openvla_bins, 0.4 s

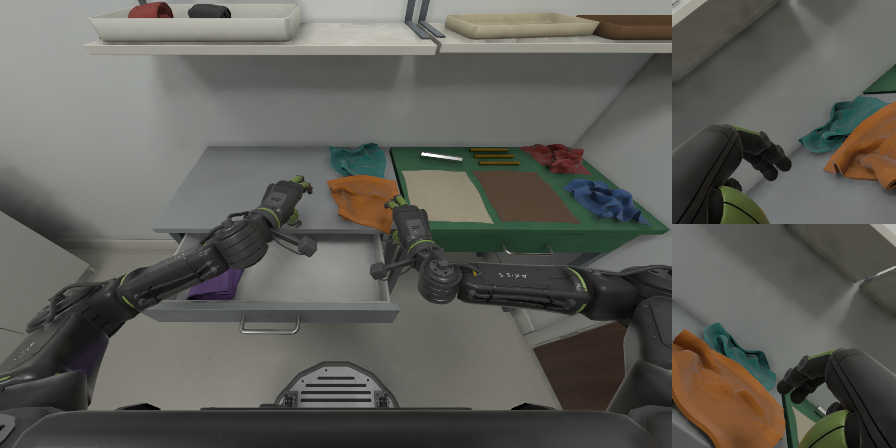R 147 -5 590, -6 0 100, -7 -100 -1, 72, tips 15 3 124, 24 90 126, 6 90 125, -10 40 66, -21 39 59. L -85 -44 558, 15 11 98, -23 97 -8, 69, tips 15 -5 125, 24 -89 125, 6 -89 125, -10 -40 66, -22 -39 59. Base. Head 0 50. Camera 1280, 0 -64 -77

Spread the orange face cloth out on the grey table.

127 135 144 132 132 134 177 128 130 128 128 126 128 128 126 128 128 128 128 128 128 128 136 118 138 128 128 128 183 128 128 128 128 128 128 128 129 128 128 128 128 128 128 128 128 128 128 128 128
